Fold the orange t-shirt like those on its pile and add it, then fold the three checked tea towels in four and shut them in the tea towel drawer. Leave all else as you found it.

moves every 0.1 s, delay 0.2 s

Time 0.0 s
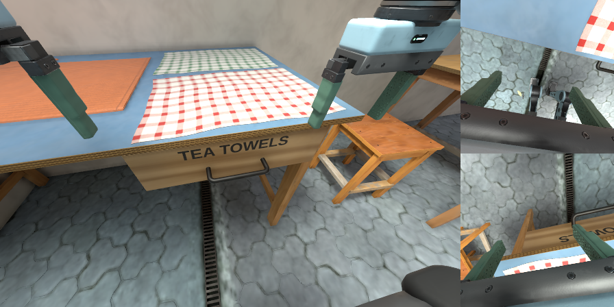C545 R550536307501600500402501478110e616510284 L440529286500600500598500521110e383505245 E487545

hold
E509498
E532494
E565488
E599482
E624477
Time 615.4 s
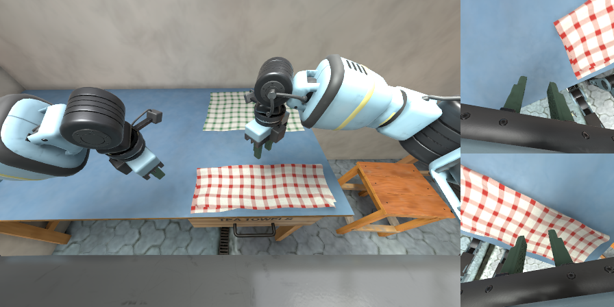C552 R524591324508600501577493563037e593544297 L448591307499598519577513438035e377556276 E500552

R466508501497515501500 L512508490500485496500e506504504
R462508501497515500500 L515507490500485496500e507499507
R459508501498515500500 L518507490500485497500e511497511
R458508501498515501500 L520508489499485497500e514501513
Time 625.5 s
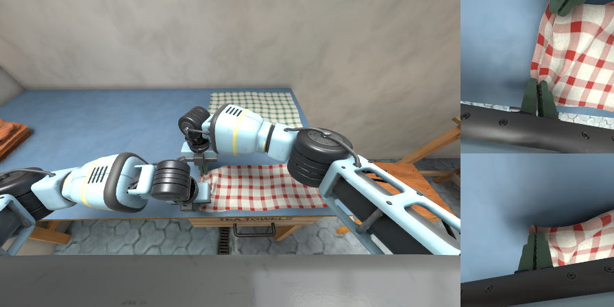C551 R477624327501599486600499501002e543561298 L474624298510598517599490500003e393574282 E500552

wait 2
R498499501500500501500 L498498501500500504500
R496494501500500503500 L496494501500499508500
R493488501500500506500 L493487501500499512500
R489482501500500508500 L490480500500500514500
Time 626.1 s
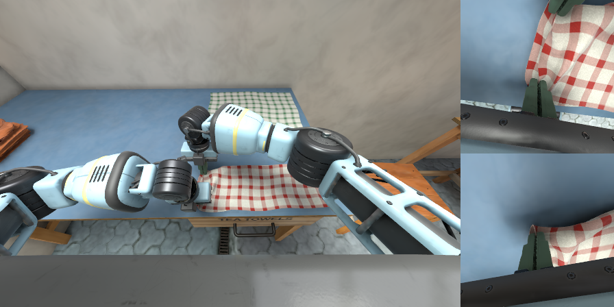C552 R476623327500599486600500501002e543561298 L474623298506598517600494500003e394574283 E500552

R483476501500500511500 L485475501500500515500e512472519
R479473500499500513500 L480474501500500515500e507459519
R477472501499500515500 L475472501500500515500e503453515
R474471502500501515500 L473470501500500515500e501452510
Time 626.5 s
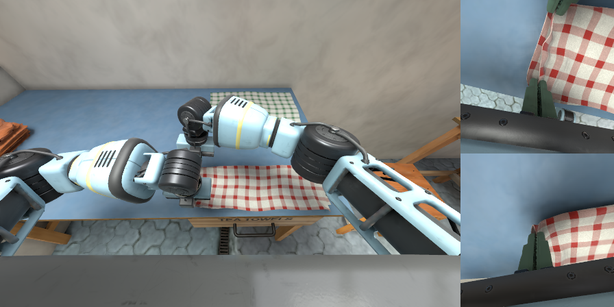C552 R471614327486598486599514501002e545559299 L469614298486597518599514501003e399567289 E500552

R473471501500501515500 L472471501499500515500e500452507
R473471500500500514500 L473472501499499514500e501452504
R474473501500500514500 L473473501500499514500e501453501
R474473501500500514500 L474473501500500514500e501453498
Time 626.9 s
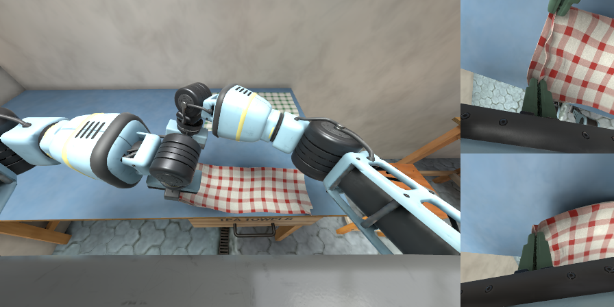C552 R460602327466593486594535500002e546558299 L457602299466592517594535500003e400547294 E500552

R474475500500500513500 L474474501499500513500e502456495
R473475501500500513500 L473474501500500513500e503456492
R473476501499501513500 L472475500500500513500e503458490
R472474501500500514500 L472475501500500514500e503457488
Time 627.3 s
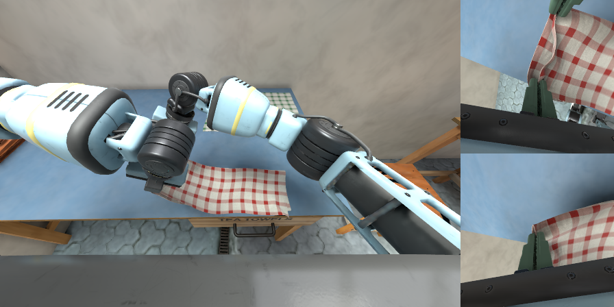C552 R448591328448584486585552501002e543557299 L446591299448584517585552501003e400527293 E500552

R472476501500500514500 L472476501499500514500e505461487
R472476501500500513500 L473476501500500513500e502469487
R478482501500501510500 L478481500500499510500e497481490
R485488500500501507500 L484488500500499507500
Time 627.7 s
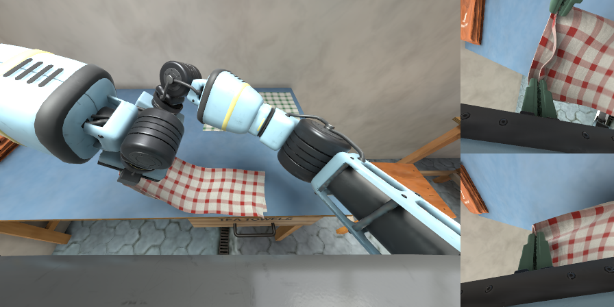C552 R436580328433572485573568500002e538556297 L434580299433572517573568500003e401509288 E500552

R492494500500500504500 L492493501500500504500
hold
R500500501
hold
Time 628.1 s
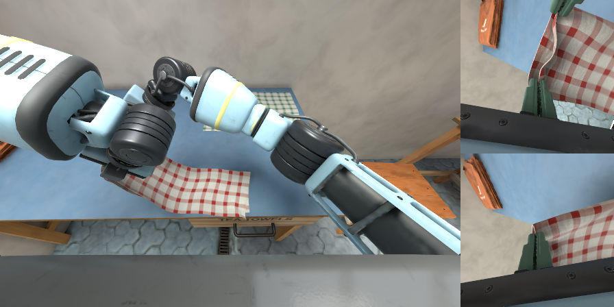C552 R430575328427566486567574500002e534556296 L428575300427566517567574501003e401504285 E500552

hold
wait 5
Le496511503
Le492517504
L500501500e493516504
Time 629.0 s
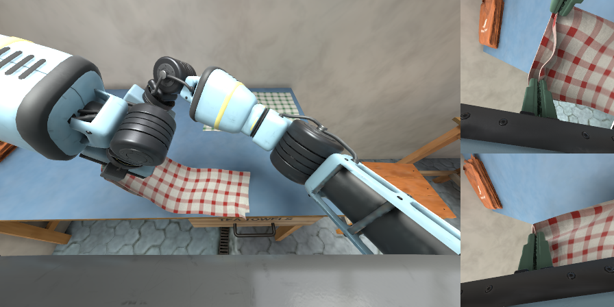C552 R431575328427566486567574500002e534556296 L428575300427566517567574501003e401504285 E500552

R506497498500501499500 L506499499500500499500e501504503
R514492497500501497500 L513497497500501497500e510488500
R523490495500501495500 L521496495500502495500e517480499
R528489494500501494500 L526496494500502494500e520479499
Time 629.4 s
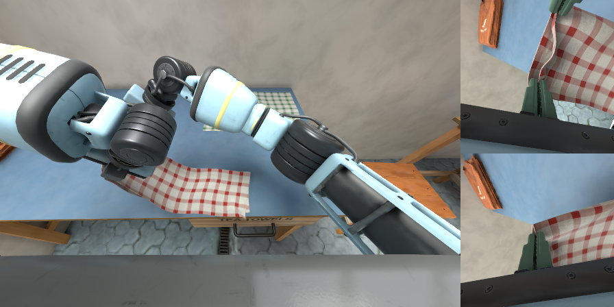C552 R432575328427567486568574500002e536556296 L429575299427566517567574501003e399509286 E500552

R530491494499502493500 L529497495499502493500e521480499
R530494494499502493500 L529499495499502492500e518487500
R530496495500501493500 L528499496500502492500e514494502
R530499495500501493500 L527500496500502492500e512497503
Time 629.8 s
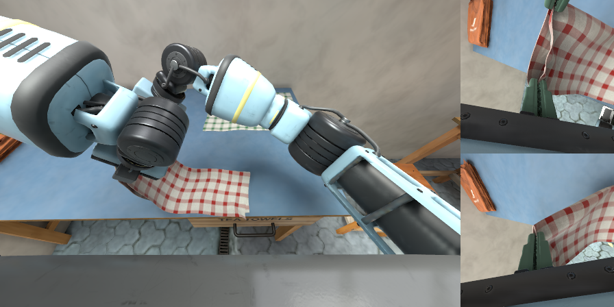C552 R442571326433573488574568498002e545553300 L439574297433572519573568498003e407501286 E500552

R529500496499502493500 L527501497499502493500
R528501498499502493500 L527502498499502493500
R527505499499501495500 L526505498500502495500
R526509498500500497500 L525508498500501497500
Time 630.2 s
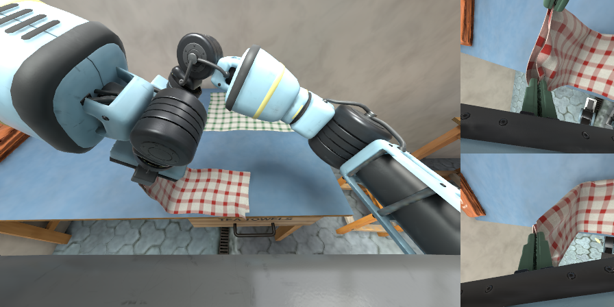C552 R455570324440579490580560496002e555551302 L451574296442579520580559496003e413499288 E500552

R526515498500500498500 L524514498500500498500
R525519499 L524518498
R524521499499500499500 L522519499500500499500
R523521499 L521518499
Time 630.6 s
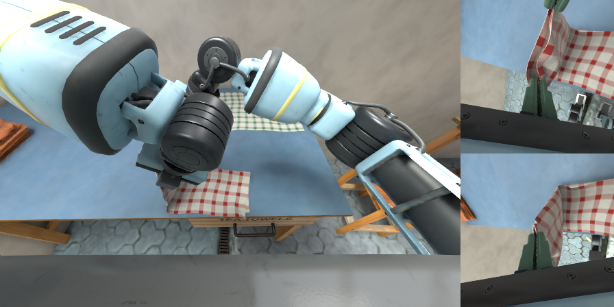C552 R467574323444583490583555495002e565553302 L462577295447582521583555495003e421501291 E500552

R522521499500500498500 L521519499500500498500e524509506
R522521499 L521520498e523510506
R522521499 L520520498
R521522499500500499500 L519520499500500499500
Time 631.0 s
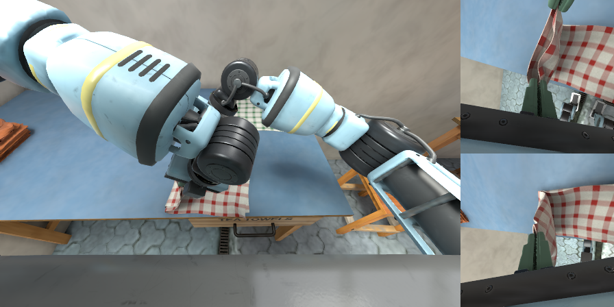C552 R477583322446583490584554494002e574559300 L472585294448583521584554495003e432506295 E500552

R521523499500500498500 L519520499500500498500
R521522499 L519520499
R521522499500500499500 L520521498
R521522499500500499500 L520521499500500499500
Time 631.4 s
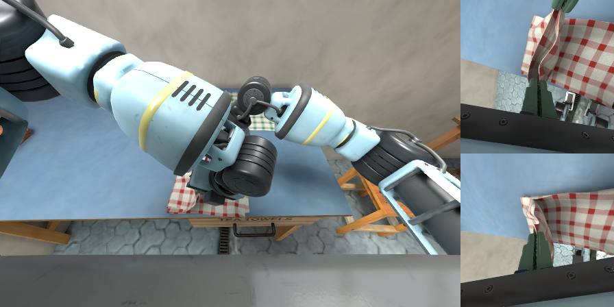C552 R486592322447584490585553495002e583564297 L480594294450584521585552495003e442512297 E500552

R521522499 L520520499
R521522499500500499500 L520520498500501498500
R521522499500500498500e509505495 L520520498e516521502
R521522499e516508490 L519520499e516521501
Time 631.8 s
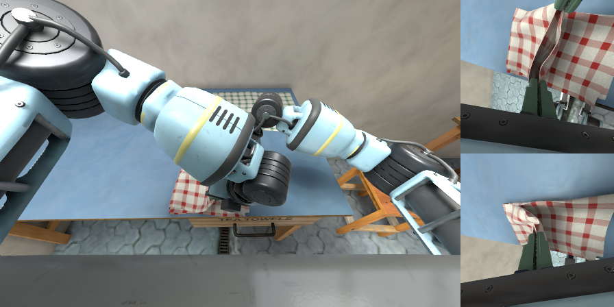C552 R495602321448585490585552495002e591569292 L488603293450584520586552495003e451519299 E500552

R521522499 L519521499500500499500e518519499
R521523498500500499500 L519521499
R520522499 L519521498500500498500e516522498
R520521499 L519520498e511528499
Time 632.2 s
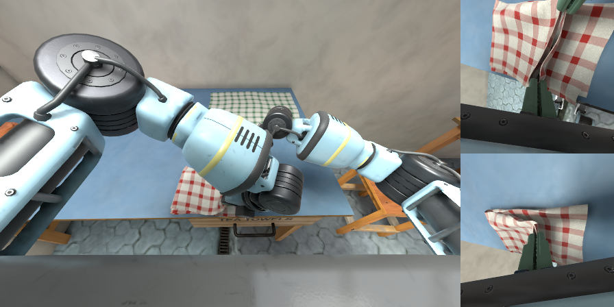C552 R504611320449586489586550495002e598572288 L497611292452585521586550494003e459527298 E500552

R518517499500501499500 L517515499e508526499
R514512499 L513510499e505519499
R508506500500500499500 L507505499
R503502500
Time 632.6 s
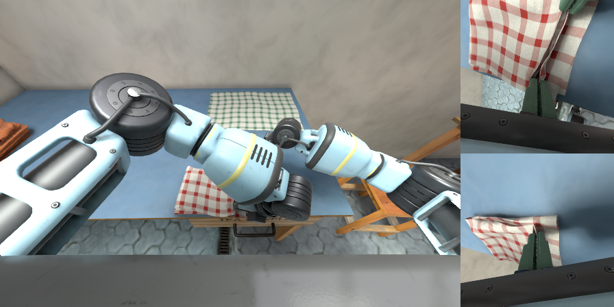C552 R512620320450586490587549494002e603575283 L505620292453586520587549494003e464538298 E500552

L500500500500500499500
hold
hold
R497498500500500500516 L497499500500500500515
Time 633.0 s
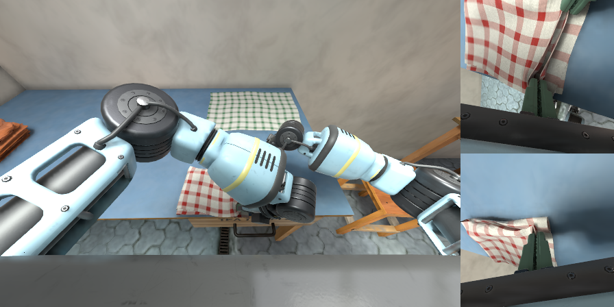C552 R515621320451587490587549494002e605575282 L507621292453586520587548494003e465540298 E500552

R495497500500500500518 L495497501500500500517
R499497500499500497500 L499497501500500497500
R505497500499500493508 L506497500499500493504
R511494500499500488500 L512494499499500489500
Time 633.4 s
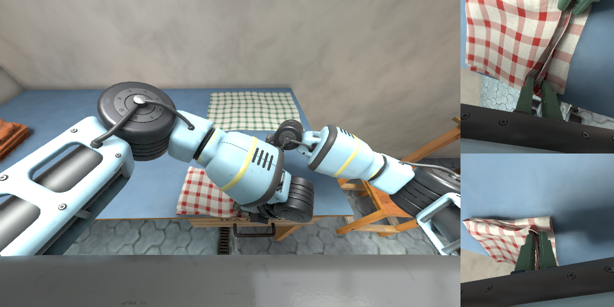C552 R513620320451587490587549494016e604575283 L506620292454586520587548494020e464540298 E500552

R514491499499499485503 L515491499499500486503
R513485499499499484500 L513485499499500484500
R508478499499500485503 L508478500499500484503
R502470499499500485500 L503470500499500484500
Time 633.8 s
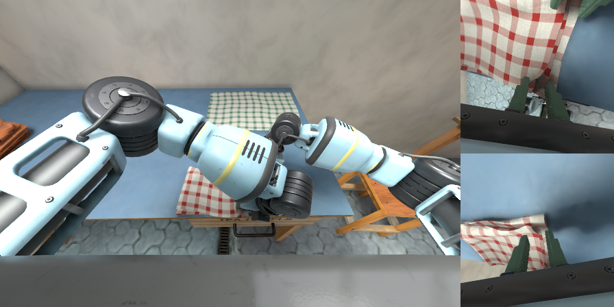C552 R518618320465593488594534494027e602570286 L510618291467592519594535494027e459538299 E500552

R499466500499499485500 L497467501499500486500e465482504
R500473502500494490500 L490474502498505491500
R505485504501489496500 L484485503498510496500
R511492506501486499500 L475492507498513500500
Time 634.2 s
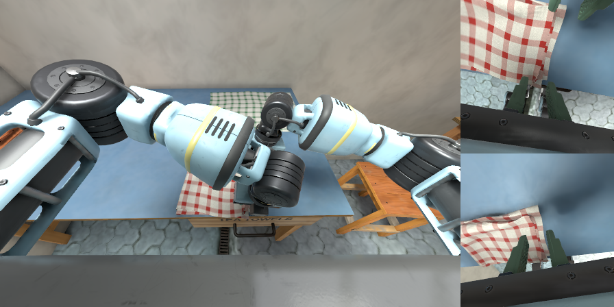C552 R520606319486598487599513494030e595561293 L511606292489598518599512493030e446532302 E500552

R516493510502485500503 L467493510498513501503
R519494513502485501500 L460494513498513501500
R522494514502485501500 L456494515498513501500e449495492
R524495514502485501500 L453495517498514501500e447493487
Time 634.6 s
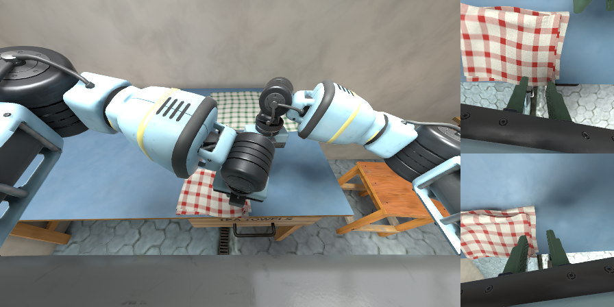C552 R523601322493599487599509513033e594556294 L501601294495598517597509476031e431529302 E500552

R525496515502486500500 L452496517498514501500
R525496514502486500500 L454497518498513502500
R524500512502485500500 L456499517498513502500
R521498510502485500500 L462498516498514501500
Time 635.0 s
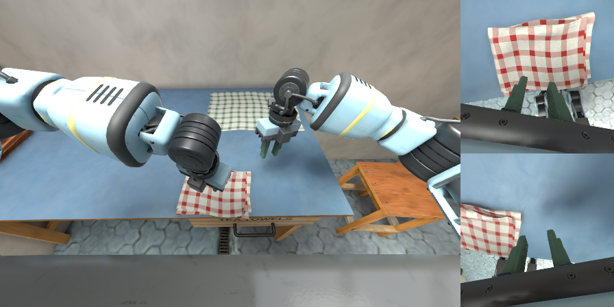C552 R534599328494599488593509534033e599554293 L482599301498599515590508457033e408528297 E500552

R518498506502485500500 L468498514498514501500
R516498504502485501500 L473499513498513501500
R514499502502485501500 L476499512499514501500
R513499502502485500500 L478499512498514501500e484499488
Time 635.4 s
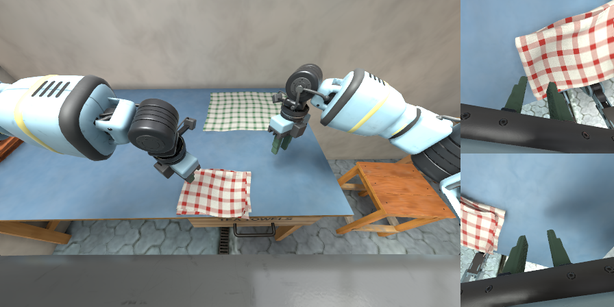C552 R543598332497599489583508554033e604553291 L465598308499599512579508439033e391529289 E500552

R512499501502485500500 L479499512498514501500e487497489
R512499501502485500500 L480499512498514501500e488499490
R512499501502485500500 L480499511499514501500
R512500501501484500500 L481500511498514501500
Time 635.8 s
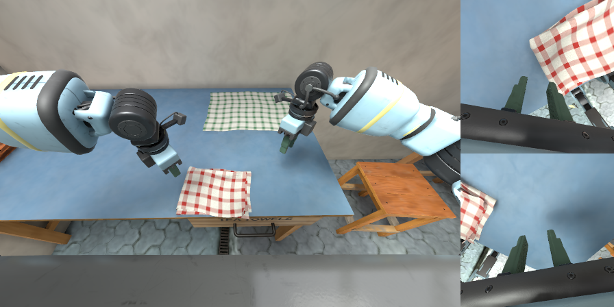C552 R549597333498600491569507572033e607552289 L455597313501600509565507424033e384529283 E500552

R511499502502485501500 L481499512498514501500
R510499501502485501500 L483499511498514501500
R510499500502485500500 L484499510498514501500
R510499501502485500500 L485500511499514501500
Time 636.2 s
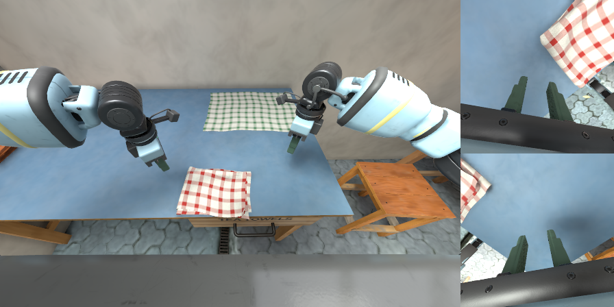C552 R554597334499600494551506586033e610551287 L447597318502600506548505412033e380530279 E500552

R509500501502485500500 L487500511499514501500
R509500501502485501500 L489500510498514501500
R508500501502485501500 L490499510498514501500
R507500501502484500500 L491499510498514501500
